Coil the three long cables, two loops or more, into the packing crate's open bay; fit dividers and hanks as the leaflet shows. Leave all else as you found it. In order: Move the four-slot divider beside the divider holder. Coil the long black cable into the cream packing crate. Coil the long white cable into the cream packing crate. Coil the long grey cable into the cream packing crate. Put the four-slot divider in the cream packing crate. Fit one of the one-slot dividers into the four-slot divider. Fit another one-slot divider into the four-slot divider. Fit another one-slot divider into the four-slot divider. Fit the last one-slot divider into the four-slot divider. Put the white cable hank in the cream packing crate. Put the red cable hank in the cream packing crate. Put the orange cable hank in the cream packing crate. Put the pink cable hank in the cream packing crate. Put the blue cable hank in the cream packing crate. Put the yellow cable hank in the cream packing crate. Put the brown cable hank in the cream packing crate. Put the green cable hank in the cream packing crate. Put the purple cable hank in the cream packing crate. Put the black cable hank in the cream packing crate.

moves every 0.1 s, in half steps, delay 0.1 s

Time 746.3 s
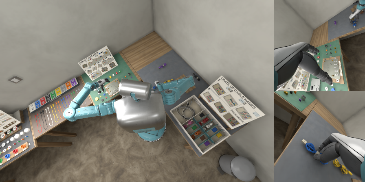C566 R499854407500600500475500597003t515534625i516559626m507543574e569770376 L366781386500600500455500411096t515512623i521394624m504394625e329719299

Rt501508498
Rt500508498i501493498m500500497
Rm500500497
Rm500500497
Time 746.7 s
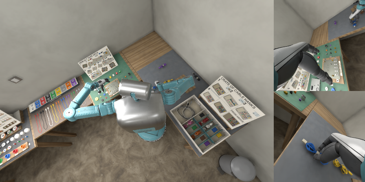C566 R499854407500600500475500597001t515535624i516558625m507544571e569770376 L366781386500600500455500411096t515512623i521394624m504394625e329719299

Rm500500497
hold
R500494500m500500497
R500472500
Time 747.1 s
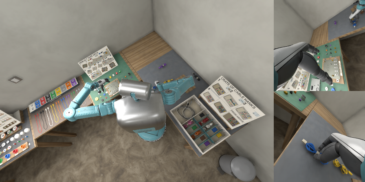C566 R499854407500600500475500597001t515535624i516558625m507544568e569770376 L366781386500600500455500411096t515512623i521394624m504394625e329719299

R500442500
R500416500m500500497
R496398500t501508498i501492498e521450509
R492390495t501509497i501491497m500501498e515448513
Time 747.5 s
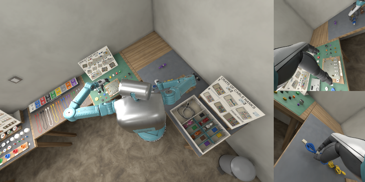C566 R499843407500600500475500597001t515535624i516558625m507544565e573766376 L366781386500600500455500411096t515512623i521394624m504394625e329719299

R485390491t501510497i502490497m500501499
R483404487
R483424487
R487456491
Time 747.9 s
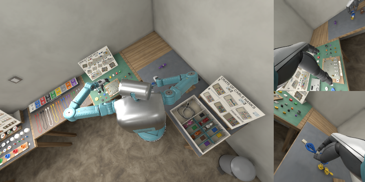C566 R496820405499600500475500597001t515535624i516558625m507545563e575756379 L366781386500600500455500411096t515512623i521394624m504394625e329719299

R494484496t501508498i501492497
Rt501505499i500495498
Rt501504499i500496499m500500501
Rm500499502 B499500499
